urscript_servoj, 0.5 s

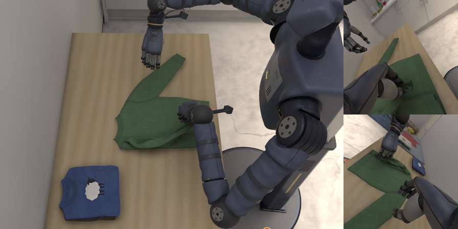R joints 50 51 -48 95 98 -79 -57, 502 -219 151, 0 1 -100, 3 100 1, 40, tips 15 19 124, 21 75 126, 4 74 125, -13 75 121, -28 76 110. L joints 31 30 -63 125 42 -72 4, 342 -9 70, -2 2 -100, -32 95 2, 0, tips 15 -37 125, 17 -53 126, 3 -49 126, -12 -47 122, -28 -49 109. Torso joints 731. Base. Camera 407 780 1327, 1 -54 -84, -100 -9 4
servoj([0.8714, 0.8948, -0.8401, 1.6506, 1.7047, -1.3732, -0.9886]) # right
rq_move(148) # right
set_thumb([0.015, 0.019, 0.124]) # right
set_index([0.021, 0.075, 0.126]) # right
set_middle([0.004, 0.074, 0.125]) # right
set_ring([-0.013, 0.075, 0.121]) # right
set_little([-0.028, 0.076, 0.110]) # right
servoj([0.5493, 0.5249, -1.0912, 2.1808, 0.7378, -1.2649, 0.0623]) # left
rq_move(255) # left
set_thumb([0.015, -0.037, 0.125]) # left
set_index([0.017, -0.053, 0.126]) # left
set_middle([0.003, -0.049, 0.126]) # left
set_ring([-0.012, -0.047, 0.122]) # left
set_little([-0.028, -0.049, 0.109]) # left
set_torso([0.731])
set_base([0.000, 0.000, 0.0000])

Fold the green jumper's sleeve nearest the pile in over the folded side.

servoj([0.7916, 1.0296, -0.7843, 1.6589, 1.7904, -1.3954, -1.1263]) # right
set_index([0.021, 0.074, 0.126]) # right
set_little([-0.028, 0.077, 0.110]) # right
servoj([0.6113, 0.2898, -1.1157, 2.0509, 0.5666, -1.4991, 0.3274]) # left
rq_move(253) # left
set_thumb([0.019, -0.066, 0.112]) # left
set_index([0.019, -0.036, 0.119]) # left
set_middle([0.005, -0.039, 0.122]) # left
set_ring([-0.012, -0.048, 0.122]) # left
set_little([-0.028, -0.050, 0.109]) # left
set_base([0.000, 0.000, 0.0002])
